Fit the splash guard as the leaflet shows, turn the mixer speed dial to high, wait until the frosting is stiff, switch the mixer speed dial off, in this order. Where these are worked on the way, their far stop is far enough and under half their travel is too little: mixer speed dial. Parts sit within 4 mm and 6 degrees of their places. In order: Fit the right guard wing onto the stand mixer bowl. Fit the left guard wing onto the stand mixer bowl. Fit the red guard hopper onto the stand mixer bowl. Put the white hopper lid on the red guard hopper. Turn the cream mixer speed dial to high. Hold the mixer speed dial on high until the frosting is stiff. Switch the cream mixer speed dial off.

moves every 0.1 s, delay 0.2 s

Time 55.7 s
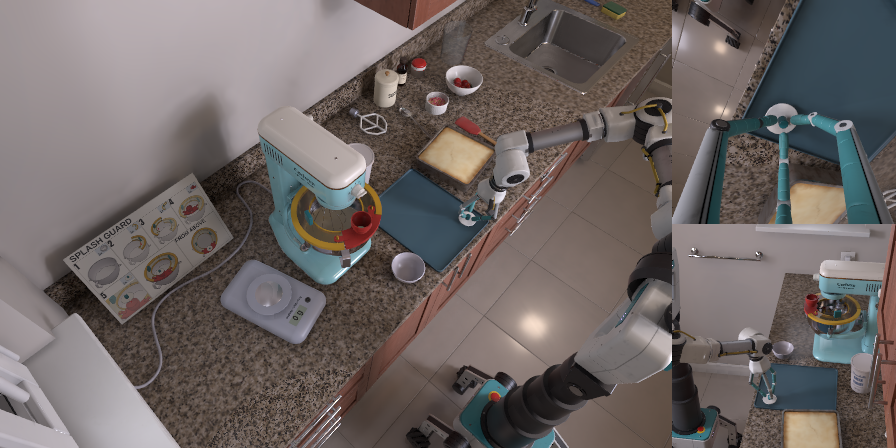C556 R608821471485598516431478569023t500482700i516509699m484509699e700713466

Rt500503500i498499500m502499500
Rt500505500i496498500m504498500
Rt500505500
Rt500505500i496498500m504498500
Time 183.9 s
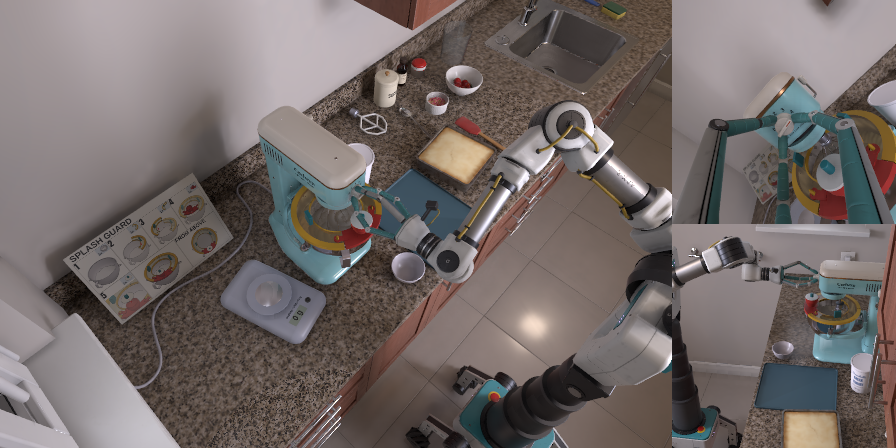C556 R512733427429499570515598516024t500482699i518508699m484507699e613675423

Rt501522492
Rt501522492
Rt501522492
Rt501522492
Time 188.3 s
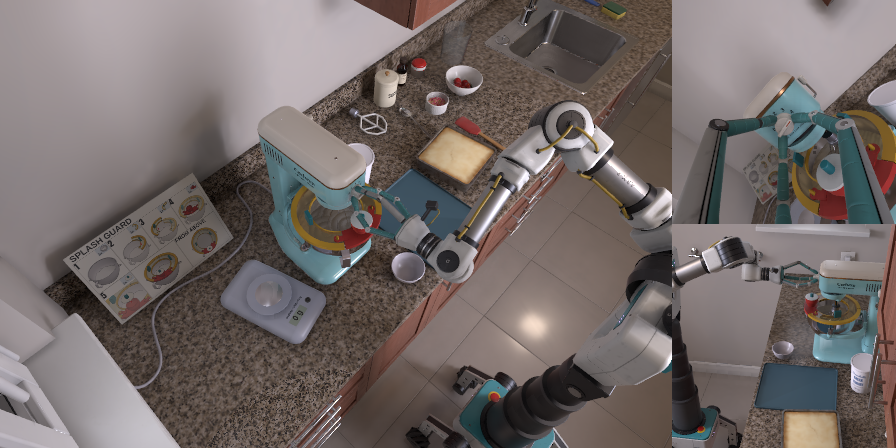C556 R512733427429499570515598516024t500482699i518508699m484507699e613675423

Rt501522492
Rt501522492m512488495
Rt501522492
Rt501522492
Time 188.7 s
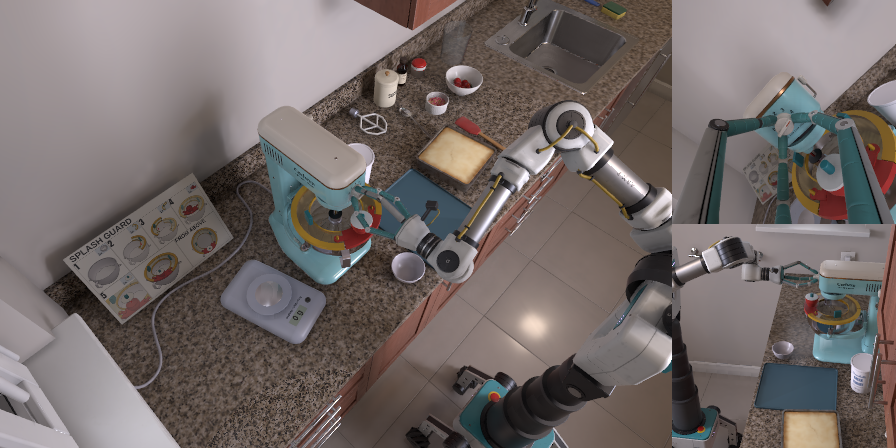C556 R512733427429499570515598516024t500482699i518507699m484507699e613675423

Rt501522492
Rt501522492
Rt501522492
Rt501522492
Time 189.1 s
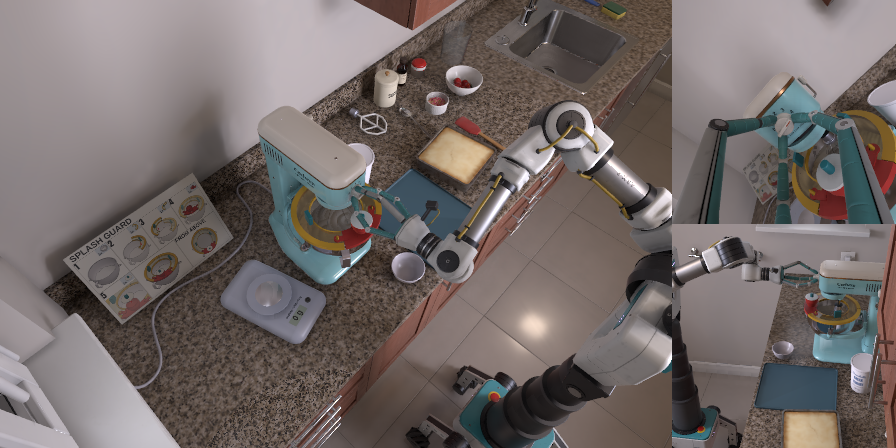C556 R512733427429499570515598516024t500482699i518507699m484507699e613675423

Rt501522492
Rt501522492
Rt501522492
Rt501522492
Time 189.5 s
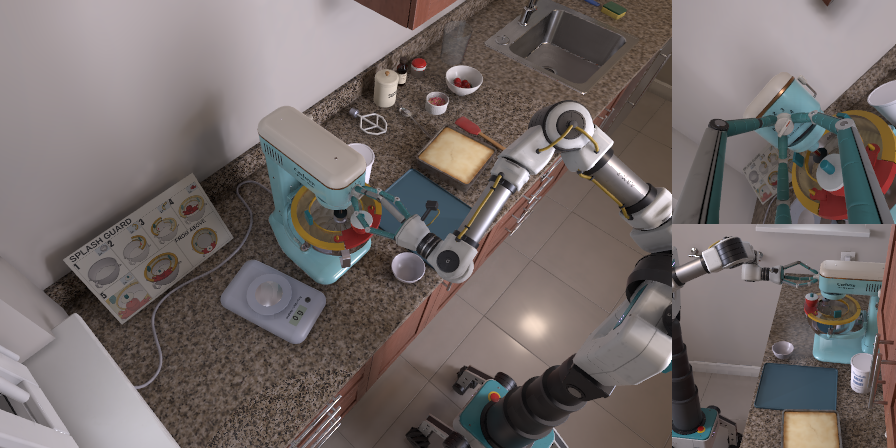C556 R512733427429499570515598516024t500482699i518507699m484507699e613675423

Rt501522492
Rt501522492
Rt501522492
Rt501522492
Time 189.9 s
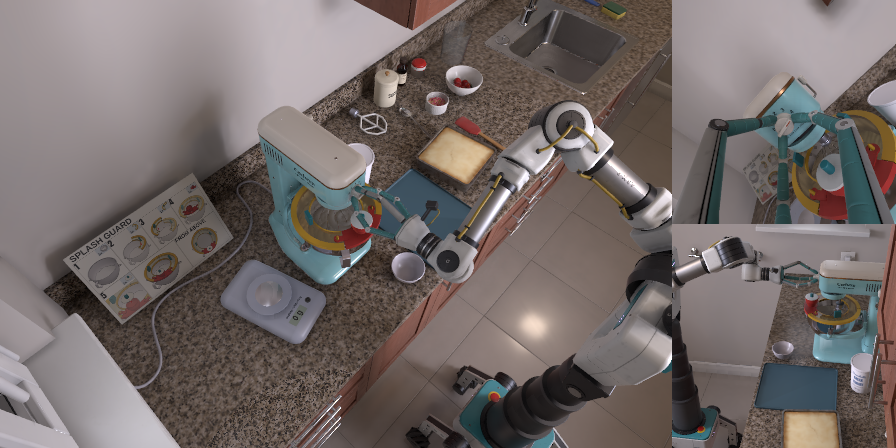C556 R512733427429499570515598516024t500482699i518507699m484507699e613675423

Rt501522492
Rt501522492
Rt501522492
Rt501522492
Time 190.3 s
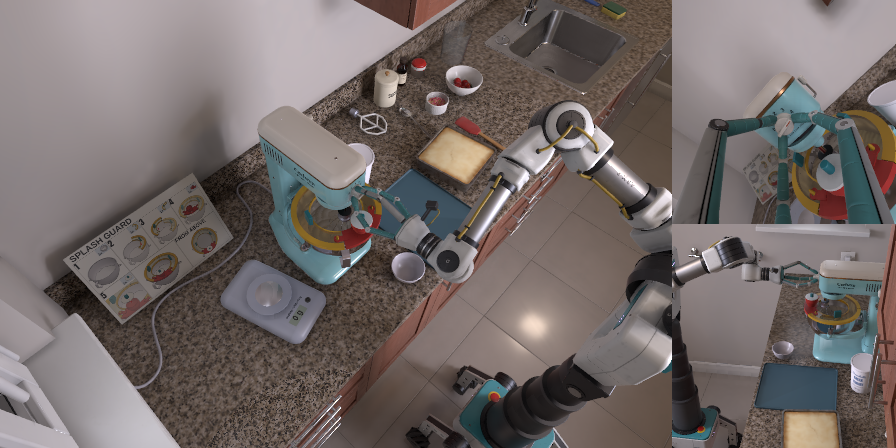C556 R512733427429499570515598516024t500482699i518507699m484507699e613675423

Rt501522492
Rt501522492
Rt501522492
Rt501522492
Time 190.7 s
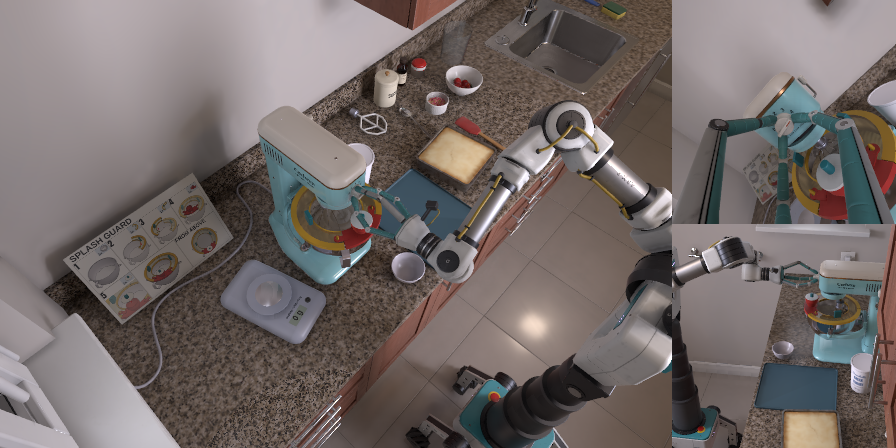C556 R512733427429499570515598516024t500482699i518507699m484507699e613675423

Rt501522492
Rt501522492
Rt501522492
Rt501522492
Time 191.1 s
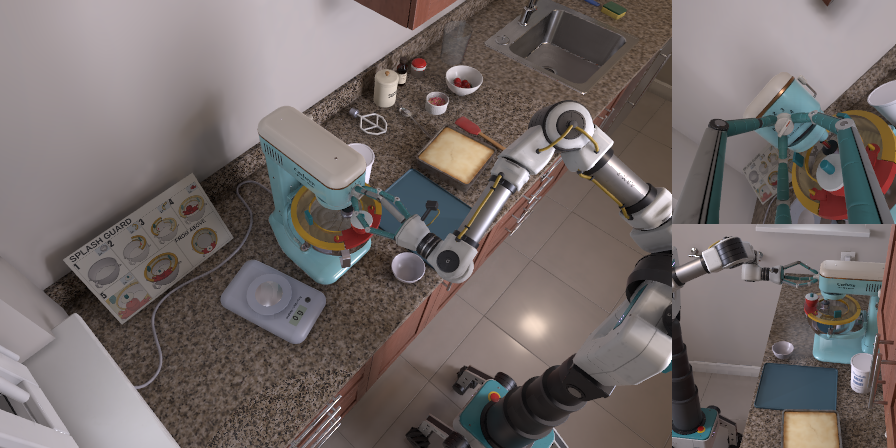C556 R512733427429499570515598516024t500482699i518507699m484507699e613675423

Rt501522492
Rt501522492
Rt501522492
Rt501522492
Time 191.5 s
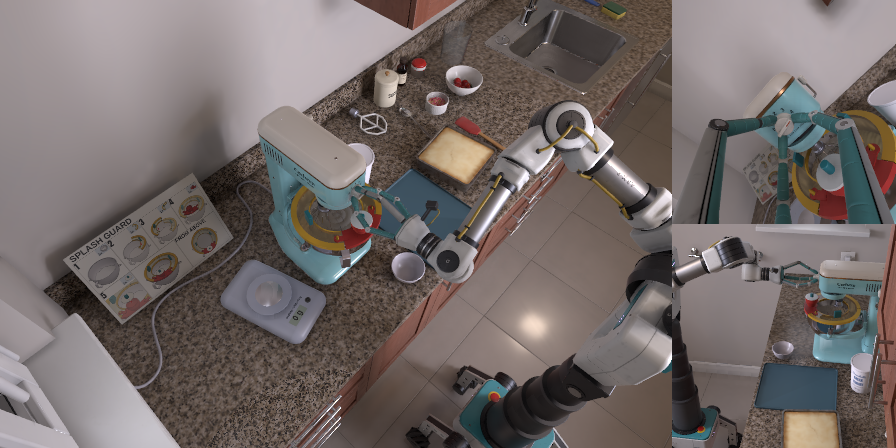C556 R512733427429499570515598516024t500482699i518507699m484507699e613675423

Rt501522492
Rt501522492
Rt501522492
Rt501522492
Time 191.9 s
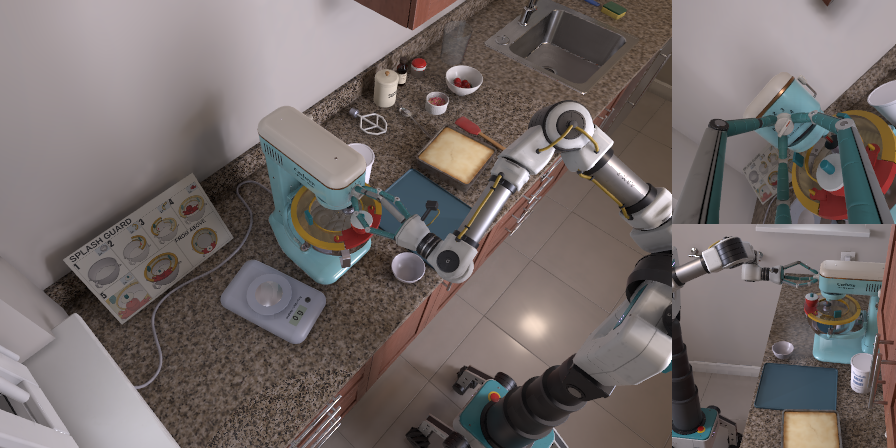C556 R512733427429499570515598516024t500482699i518507699m484507699e613675423

Rt501522492
Rt501522492
Rt501522492
Rt501522492
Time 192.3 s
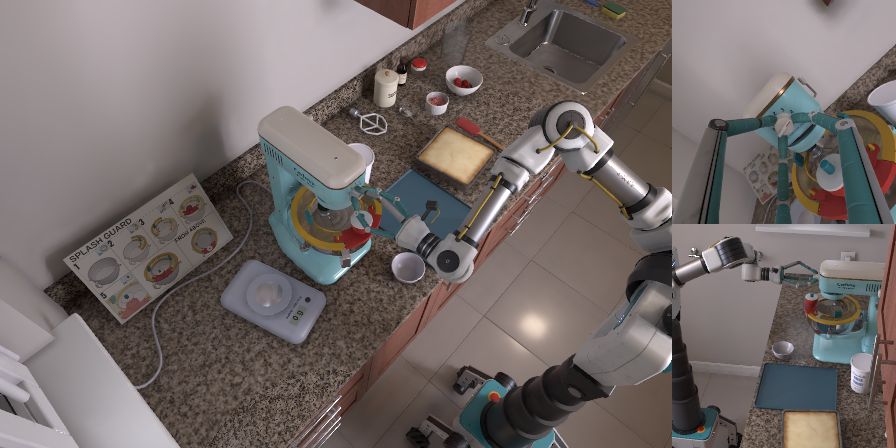C556 R512733427429499570515598516024t500482699i518507699m484507699e613675423

Rt501522492
Rt501522492
Rt501522492
Rt501522492
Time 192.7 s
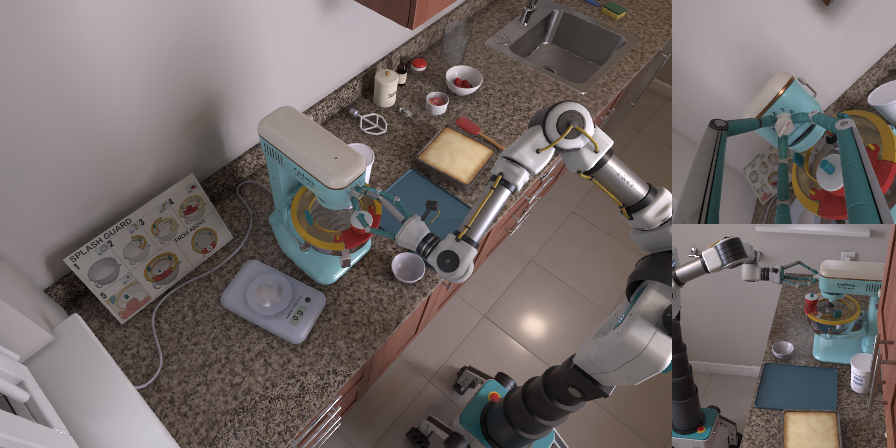C556 R512733427429499570515598516024t500482699i518507699m484507699e613675423

Rt501522492
Rt501522492
Rt501522492
Rt501522492
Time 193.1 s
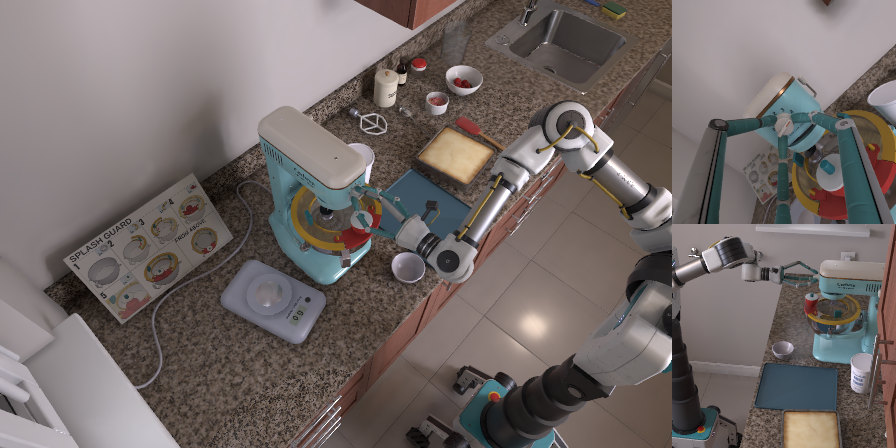C556 R512733427429499570515598516024t500482699i518507699m484507699e613675423

Rt501522492
Rt501522492
Rt501522492
Rt501522492
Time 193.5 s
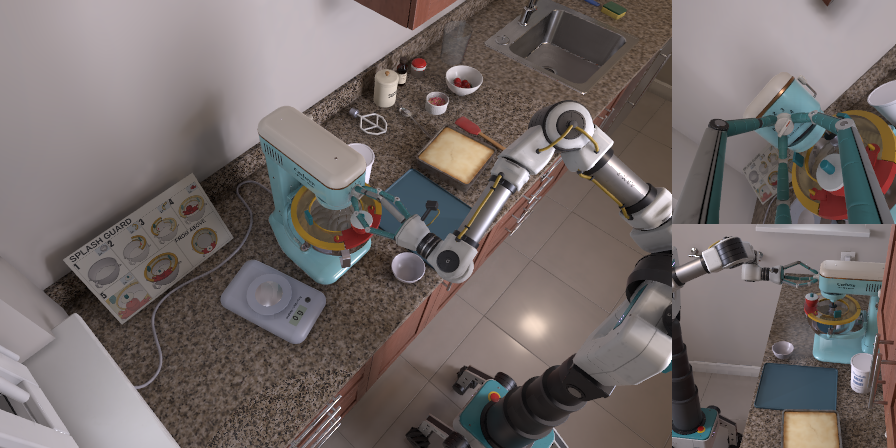C556 R512733427429499570515598516024t500482699i518507699m484507699e613675423

Rt501522492
Rt501522492
Rt501522492
Rt501522492
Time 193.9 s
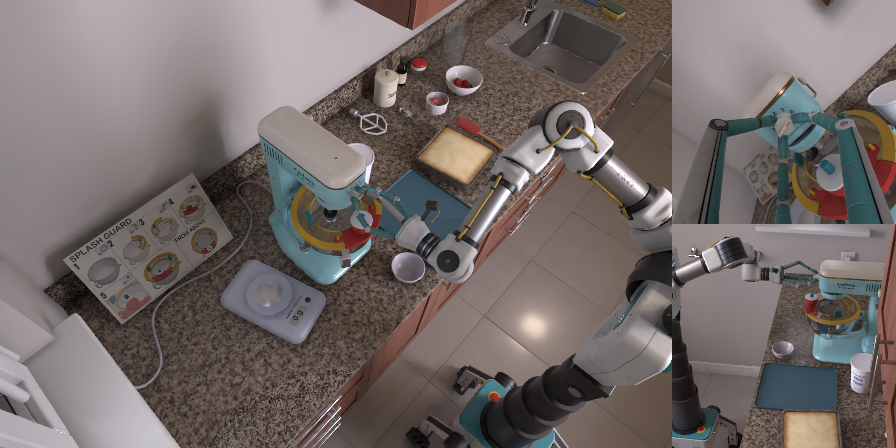C556 R512733427429499570515598516024t500482699i518507699m484507699e613675423

Rt501522492
Rt501522492
Rt501522492
Rt501522492
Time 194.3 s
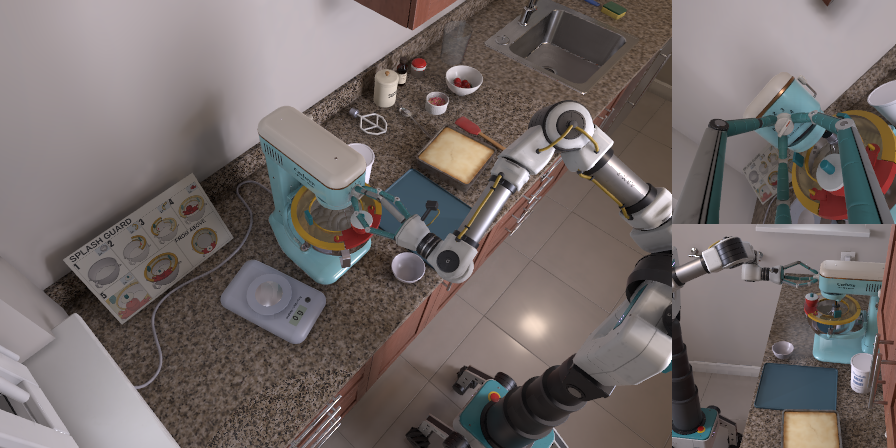C556 R512733427429499570515598516024t500482699i518507699m484507699e613675423

Rt501522492
Rt501522492
Rt501522492
Rt501522492
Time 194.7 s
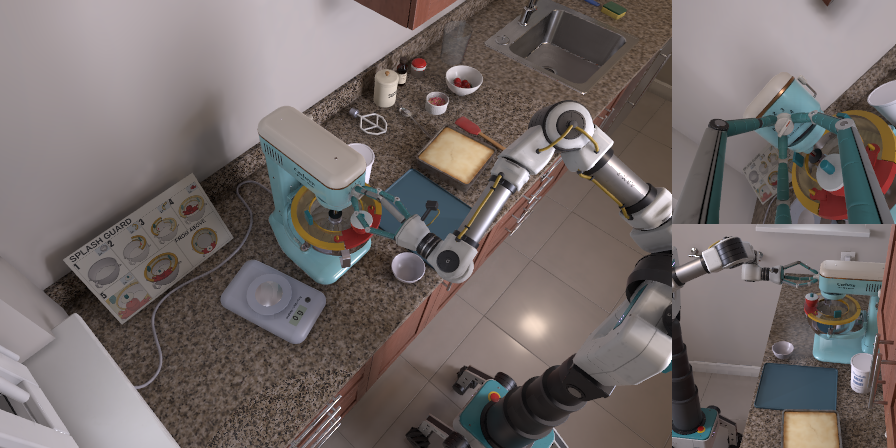C556 R512733427429499570515598516024t500482699i518507699m484507699e613675423

Rt501522492
Rt501522492
Rt501522492
Rt501522492
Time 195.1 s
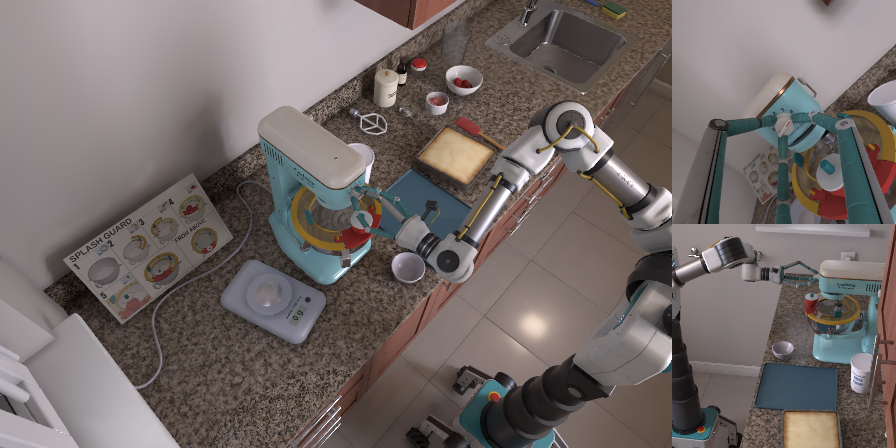C556 R512733427429499570515598516024t500482699i518507699m484507699e613675423

Rt501522492
Rt501522492
Rt501522492
Rt501522492
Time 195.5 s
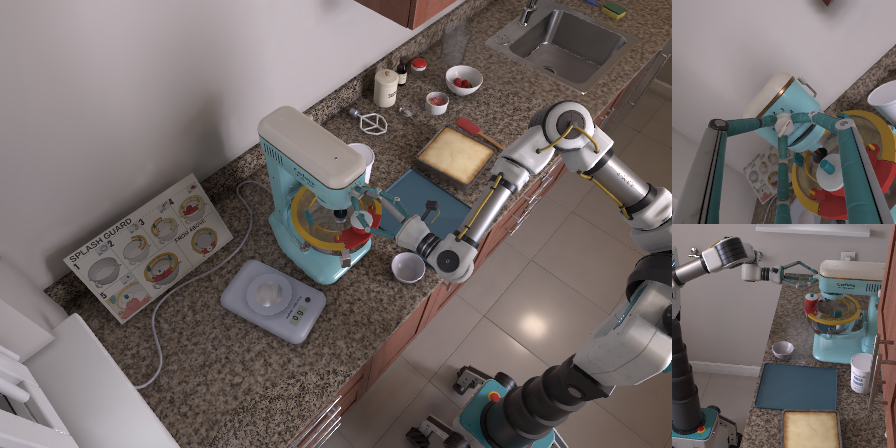C556 R512733427429499570515598516024t500482699i518507699m484507699e613675423

Rt501522492
Rt501522492
Rt501522492
Rt501522492
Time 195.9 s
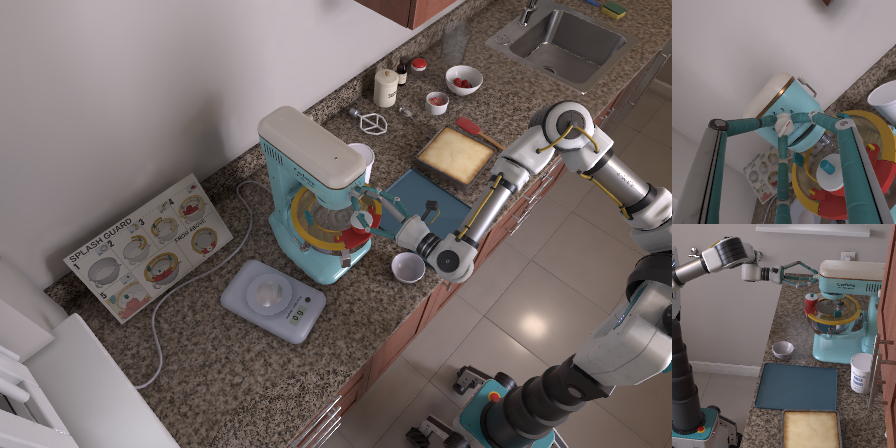C556 R512733427429499570515598516024t500482699i518507699m484507699e613675423

Rt501522492
Rt501522492
Rt501522492
Rt501522492
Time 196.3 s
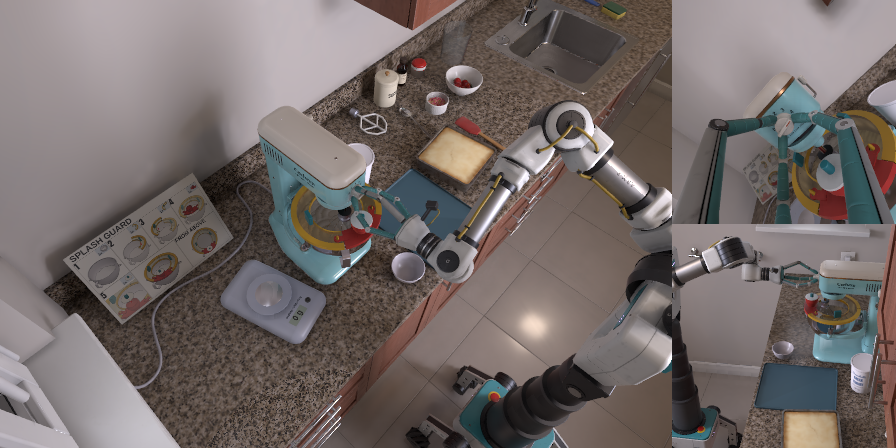C556 R512733427429499570515598516024t500482699i518507699m484507699e613675423

Rt501522492
Rt501522492
Rt501522492
Rt501522492
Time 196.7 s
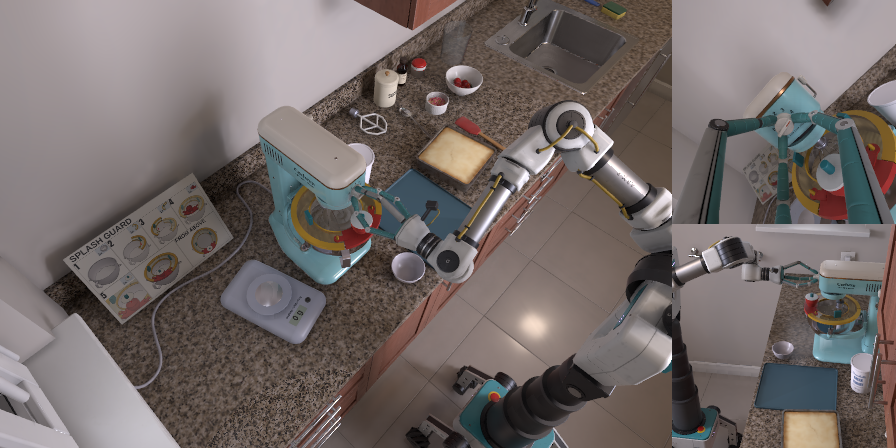C556 R512733427429499570515598516024t500482699i518507699m484507699e613675423

Rt501522492
Rt501522492
Rt501522492
Rt501522492
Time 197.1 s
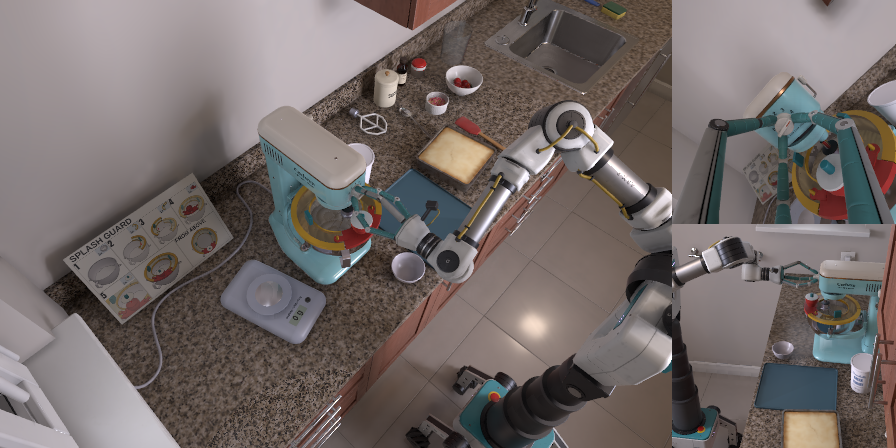C556 R512733427429499570515598516024t500482699i518507699m484507699e613675423

Rt501522492
Rt501522492
Rt501522492
Rt501522492
